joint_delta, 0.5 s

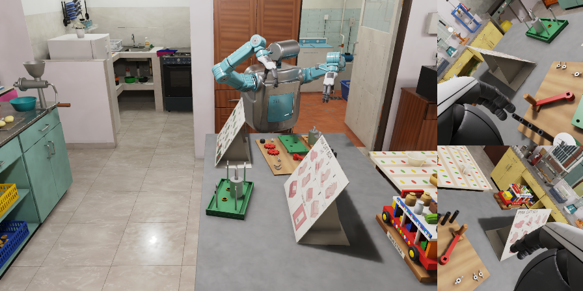R joints 139 58 -83 93 92 -99 35, 490 -332 408, 0 0 -100, 100 0 0, 96, tips 15 -12 123, 21 106 124, 4 106 125. L joints 123 6 -87 58 100 -70 11, 599 -35 316, 0 0 -100, -73 68 0, 71, tips 15 -4 124, 24 -90 125, 6 -90 125. Torso joints 264. Base. Camera 2007 -1343 854, -83 39 -41, 43 90 -1

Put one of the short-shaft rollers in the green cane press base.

Rt500500500i500500500m500500500 L436503485538456557511501t500500500i500500500m500500500
